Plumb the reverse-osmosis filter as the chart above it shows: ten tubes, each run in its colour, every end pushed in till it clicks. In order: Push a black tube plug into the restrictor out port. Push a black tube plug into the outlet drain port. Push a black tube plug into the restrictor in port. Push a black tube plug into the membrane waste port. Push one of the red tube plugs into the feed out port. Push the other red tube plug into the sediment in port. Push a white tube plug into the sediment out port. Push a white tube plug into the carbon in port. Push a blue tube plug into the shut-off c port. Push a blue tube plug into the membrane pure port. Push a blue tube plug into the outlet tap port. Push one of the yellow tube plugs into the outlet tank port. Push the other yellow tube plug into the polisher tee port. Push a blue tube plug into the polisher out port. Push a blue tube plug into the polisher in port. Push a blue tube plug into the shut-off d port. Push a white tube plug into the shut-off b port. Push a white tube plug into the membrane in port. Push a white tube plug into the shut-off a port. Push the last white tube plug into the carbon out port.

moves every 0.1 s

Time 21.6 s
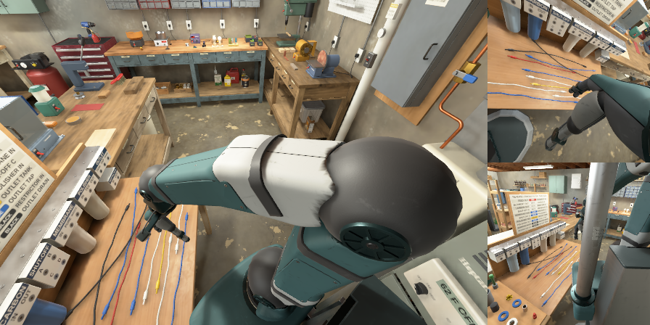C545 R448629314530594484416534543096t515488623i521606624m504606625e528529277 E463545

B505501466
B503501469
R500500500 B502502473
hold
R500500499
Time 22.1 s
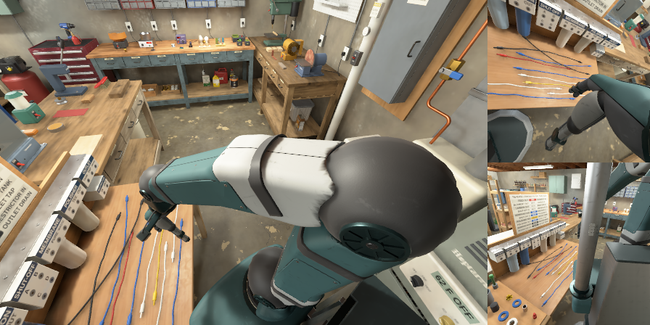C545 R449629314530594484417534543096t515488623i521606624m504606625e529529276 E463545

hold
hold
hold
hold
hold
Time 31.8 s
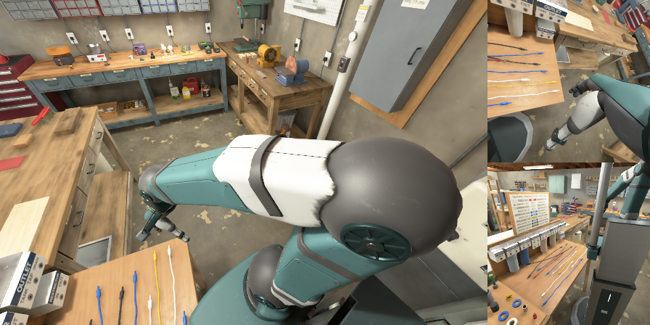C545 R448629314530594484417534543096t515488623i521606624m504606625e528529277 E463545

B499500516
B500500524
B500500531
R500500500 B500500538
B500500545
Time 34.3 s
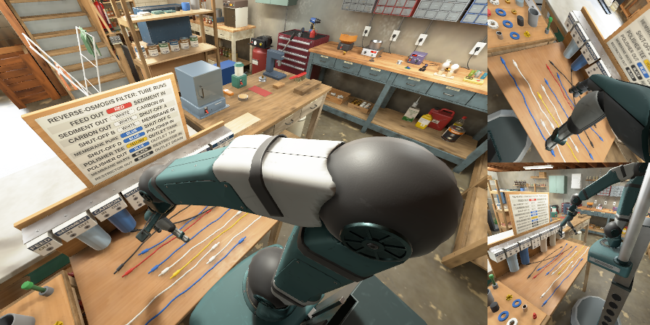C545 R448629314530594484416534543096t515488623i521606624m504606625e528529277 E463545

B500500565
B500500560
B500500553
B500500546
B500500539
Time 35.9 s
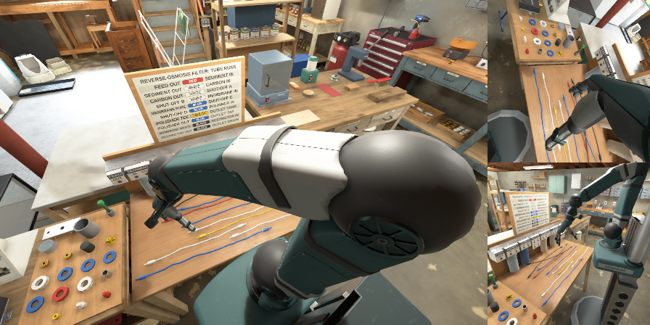C548 R455628319529594482420534550096t515488623i521606624m504606625e531528276 E468548

E570549
E549534
hold
hold
hold
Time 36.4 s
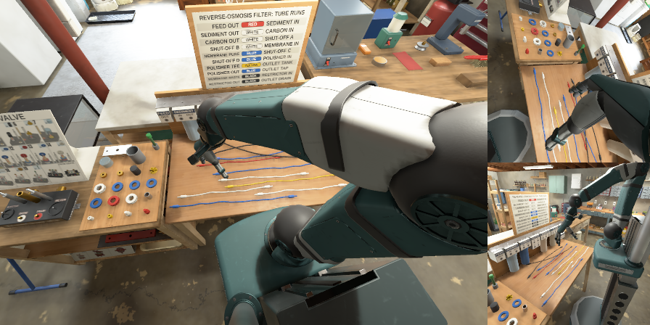C558 R477625331524594475435534568096t515488623i521606624m504606625e541526270 E482558

hold
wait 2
R500499500
R500495500e500495500
R500488500e500488500
R500481500e500481500
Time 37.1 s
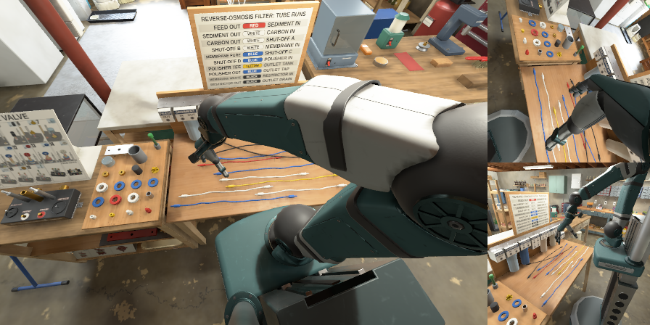C558 R477625331523594475435534568096t515488623i521606624m504606625e541526270 E482558

R500475500e501479499
R500473500e502478498
R500474500e501478499
R500478500e500478500
R500479500e500478500
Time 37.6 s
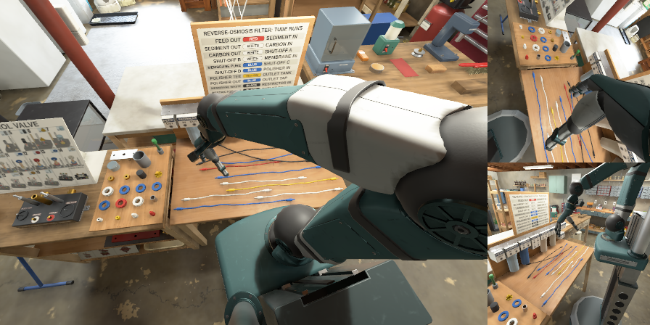C558 R477624331523594475435534568096t515488623i521606624m504606625e542527269 E482558

R500479500e500478500
R500478500e500478500
R500479500e499478501
R500482500e498478502
R500488500e497480503
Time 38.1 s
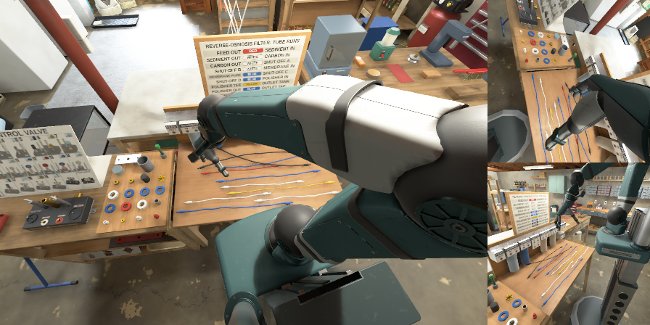C558 R477624331523594475435534568096t515488623i521606624m504606625e541527270 E482558

hold
hold
hold
hold
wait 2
Ri499500500m500490500
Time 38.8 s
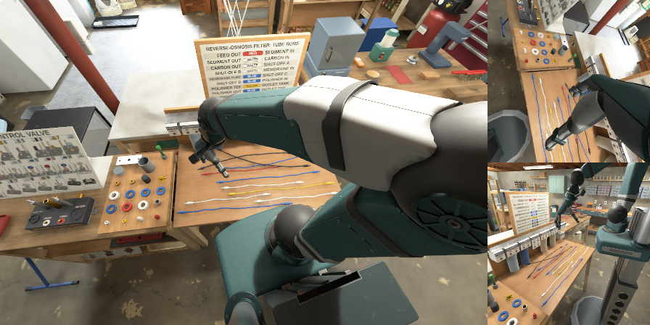C558 R477625331523594475435534568096t515488623i521606624m504606625e541525270 E482558

Ri497500500m500466493
Ri495500500m501445471
Ri495500500m502450457
Rm502472461
hold
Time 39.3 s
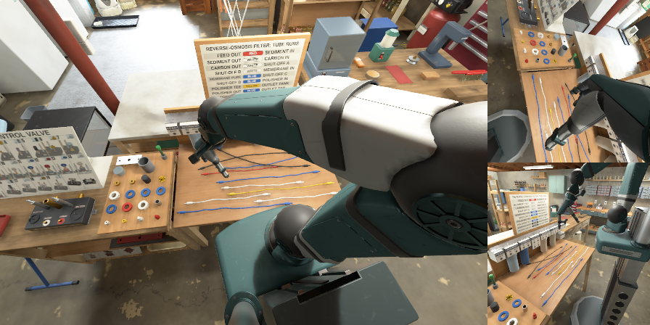C558 R477625331523594475435534568072t515488623i516605624m506545586e541525270 E482558

Rm500497491
Rm500500494
Rt500501501i500498501m500500496
R505503503501501500500t500512501i500483499
R512510507501503500500t500513501
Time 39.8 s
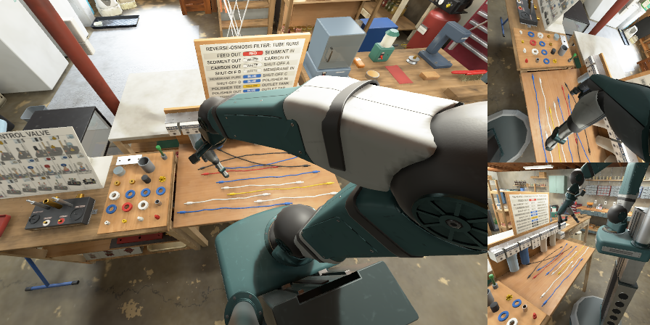C558 R478626331523594476435534568068t515490623i515600625m506543574e541525270 E482558

R521518512501505500500t500513501i500487495
R529525518500507498500t500507499i501487483
R537532523498509496500t500503498i501489485
R543538528496511495500t500506494i501490489
R547540530496511495500t501511486i501492497
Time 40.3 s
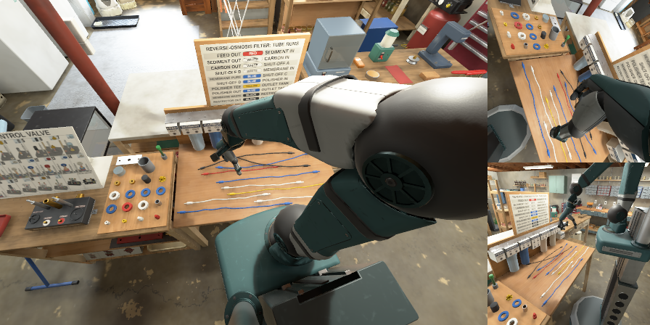C558 R490638339524593471445537575042t515504624i516577609m506543574e533525277 E482558

R550541531497511496500t500511484i500495500
R552541530500511497500t500510487i500496500
R552541530503511499500t500509494
R552540529506510499500t500500501i501496499
R552540528508509499500t500506499i501491497m500500497
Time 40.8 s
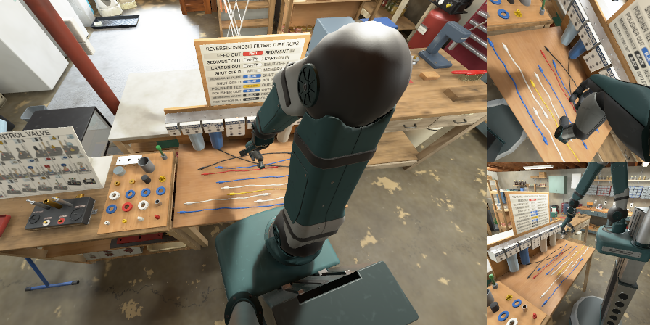C558 R516661354521591465465540585022t516520607i517570608m506543574e528528301 E482558

R552540527511508498500t501503499i500501500m501500500
R552540526514507497500t501504498i500503501m500500501
R551540526516507496500
R550541526517506495500
R549541525516505494500
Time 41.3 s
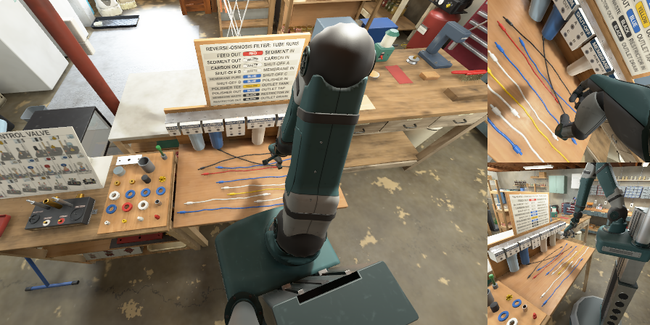C558 R540681368522596484478521595018t517524606i517570608m506543575e536539327 E482558

R549541525516504493500
R549541526513504492500
R549541526509503492500
R548541526506503492500
R547541526505502492500
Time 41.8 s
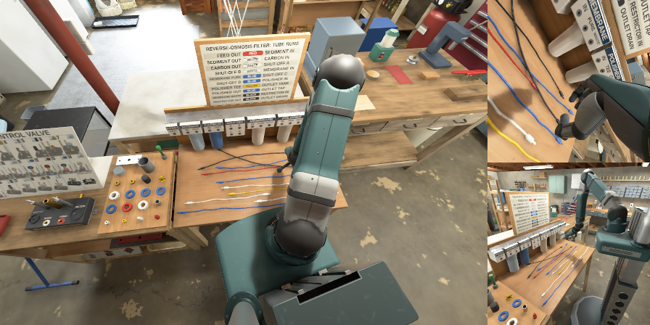C558 R564702382533595499486505599018t517524606i517570608m506543575e552562347 E482558

R547541526505502492500
R546541526504501492500
R542537525504501493500
R537533522503500493500
R529525517502500495500
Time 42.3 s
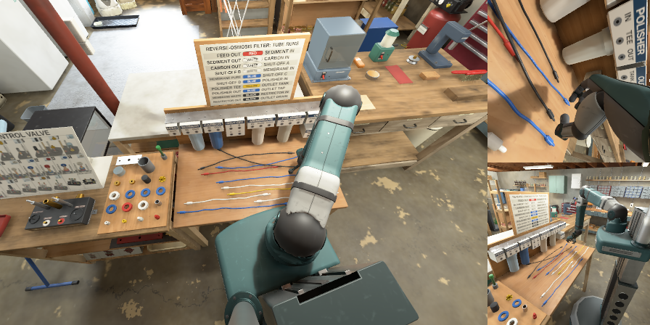C558 R586722395544590504488501599018t517524606i517570608m506543575e565585354 E482558

R521518512502501497500
R513511508
R506506504
hold
hold
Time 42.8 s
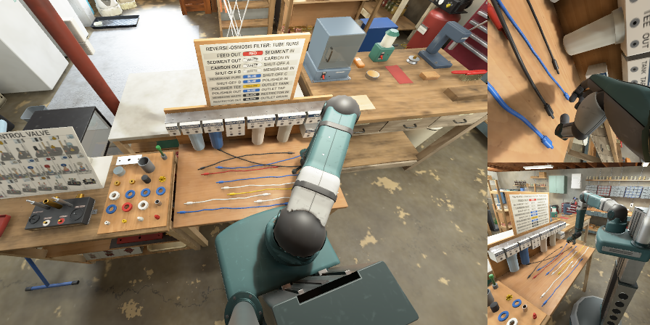C558 R592727399546588505489500599018t517524606i517570608m506543575e568592354 E482558

R500500500
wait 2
R501501500t500501500i500499500
R502509501500500500500t500505500i500495500
R503519502
R504527503i500495500
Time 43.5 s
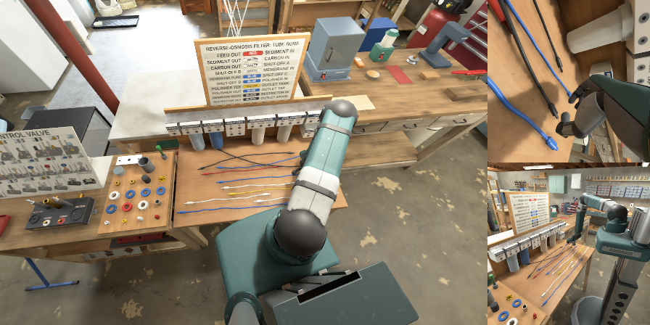C558 R593732399547588505490500599012t517528606i517566608m506543575e569596355 E482558

R504529502500500500500i501495500
R502524501t501501500i501495500
R500517501t500497500i501495500
R500509501i500495500
R500504500i500495500
